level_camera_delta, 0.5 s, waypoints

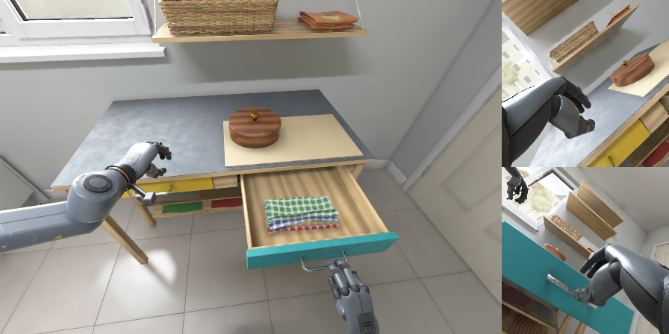R 217 581 181, -11 45 89, -5 -89 44, 34, tips 17 22 124, 26 72 125, 6 72 125, -13 40 66. L -253 412 427, 8 82 56, -11 57 -82, 23, tips 17 -27 123, 25 -67 125, 6 -67 124, -13 -40 67. Base. Head 0 45. Camera 1318, 0 71 71, 100 0 0

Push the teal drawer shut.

R498513496502501500501t500500500i500500500m500500500r500501500 L488501500502501500501t500500500i500499499m500500500r500500500 E500500
